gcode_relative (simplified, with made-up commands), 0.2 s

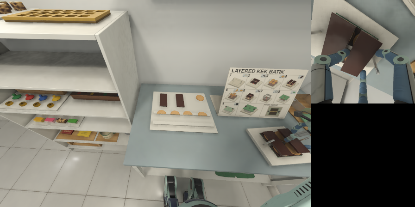R 310 -470 890, 0 0 -100, 14 -99 0, 70, tips 0 -45 147, 36 21 146, -36 21 146. Base. Camera 59 216 1400, 64 5 -76, 8 -100 0

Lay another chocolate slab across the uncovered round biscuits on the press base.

G91 G1 X-1.4 Y-1.7 Z-8.8 A0.0 B0.0 C0.2 S55.1
